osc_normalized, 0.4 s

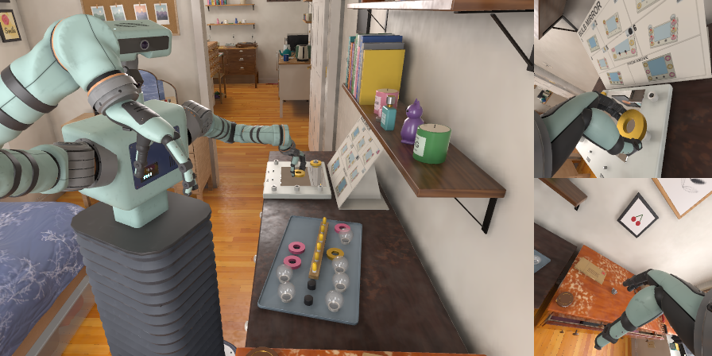R 452 -330 494, 0 0 -100, 100 0 0, 81, tips 13 -10 103, 18 89 104, 3 90 105. L 282 525 118, 1 -1 -100, -19 -98 0, 46, tips 13 -11 105, 18 -72 107, 4 -68 105. Base. Camera 810 -661 713, -44 79 -43, 88 48 -2

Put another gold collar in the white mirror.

[0.003, 0.001, -0.002, 0.000, 0.000, 0.000, -1.00, 0.000, 0.000, 0.000, 0.000, 0.000, 0.000, 0.000, 0.000, 0.000, -0.041, 0.071, 0.021, -0.008, 0.006, 0.051, 0.22, 0.000, 0.000, 0.000, 0.000, 0.000, 0.000, 0.000, 0.000, 0.000, 0.000, 0.000, 0.000]
